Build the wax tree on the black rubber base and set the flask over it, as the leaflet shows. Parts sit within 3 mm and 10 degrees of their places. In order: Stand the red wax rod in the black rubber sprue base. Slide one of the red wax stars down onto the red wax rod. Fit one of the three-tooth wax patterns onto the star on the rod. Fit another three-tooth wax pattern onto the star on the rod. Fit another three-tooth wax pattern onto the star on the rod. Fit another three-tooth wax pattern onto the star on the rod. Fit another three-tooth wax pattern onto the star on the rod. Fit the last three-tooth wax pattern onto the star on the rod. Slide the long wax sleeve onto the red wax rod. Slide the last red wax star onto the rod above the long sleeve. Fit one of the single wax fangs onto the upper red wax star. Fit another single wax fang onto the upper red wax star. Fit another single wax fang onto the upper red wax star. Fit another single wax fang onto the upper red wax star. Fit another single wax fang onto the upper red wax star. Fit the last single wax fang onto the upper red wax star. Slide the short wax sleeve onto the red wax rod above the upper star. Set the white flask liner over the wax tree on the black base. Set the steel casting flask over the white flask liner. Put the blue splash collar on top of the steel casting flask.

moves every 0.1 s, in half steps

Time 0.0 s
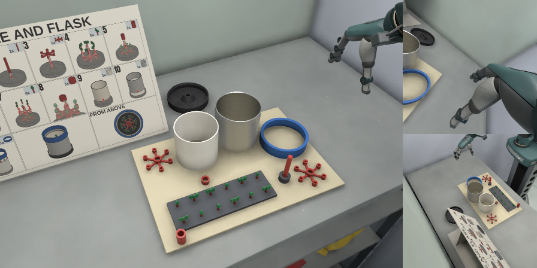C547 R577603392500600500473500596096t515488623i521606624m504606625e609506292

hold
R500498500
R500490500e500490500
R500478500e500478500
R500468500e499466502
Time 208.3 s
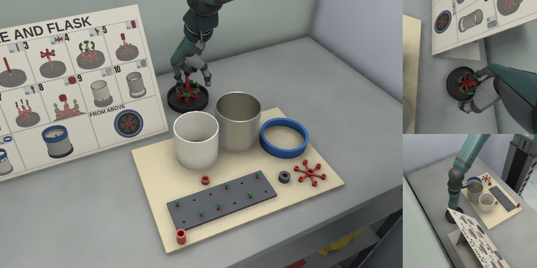C547 R495629417539592498416537540037t515520625i521604625m506540563e549523352

hold
hold
hold
R501498498
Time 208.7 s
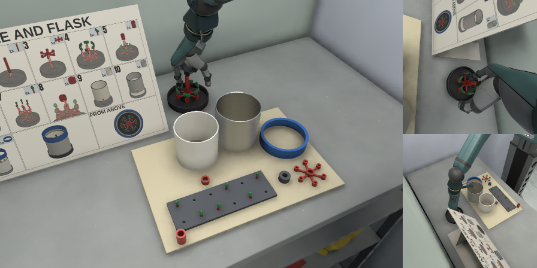C547 R495629417539592498416537540037t515520625i521604625m506540563e549523352

R504494498
R503488500
R500484500500502500500
R500484500499506502500
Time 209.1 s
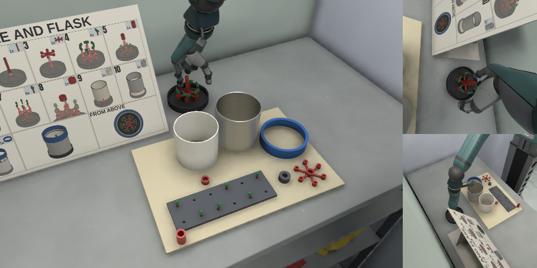C547 R496626417539592498416537540037t515520625i521604625m506540563e550521352

R500488500497510503500
R497492503495524506500
R497496503492538509500
R500500503491548511500
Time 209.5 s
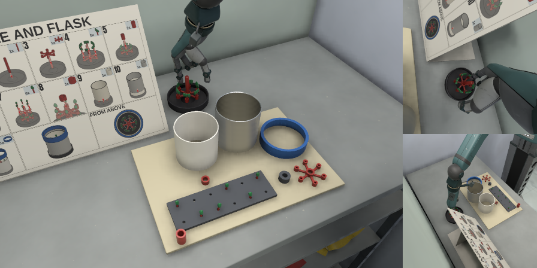C547 R495625417535593489422535553037t515520625i521604625m506540563e550520352

R504502501491550511500
R507502498492542509500
R507502498494532508500
R504502498
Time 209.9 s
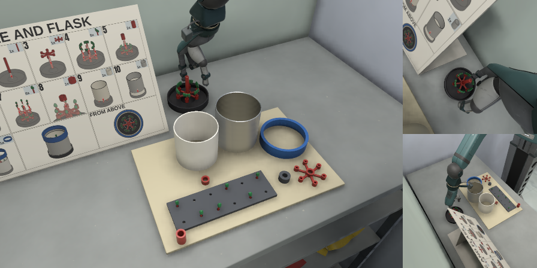C547 R495625416522594475439534572037t515520625i521604625m506540563e551518353

R501502498499506502500
hold
hold
R501506498500498500500
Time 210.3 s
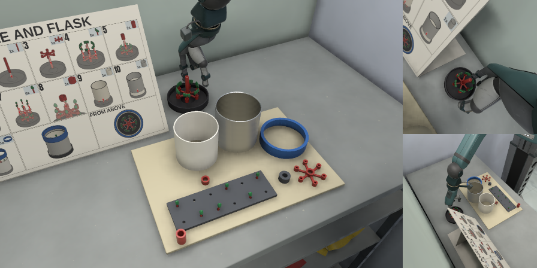C547 R496625416521594474441534574037t515520625i521604625m506540563e551518353

R501512498
R501514498
R500510500
R500508500
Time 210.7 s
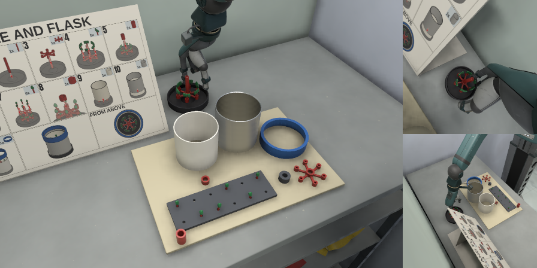C547 R496628416521594474441534573037t515520625i521604625m506540563e551520353

R500508500
R500506500
R502504501
R500502503
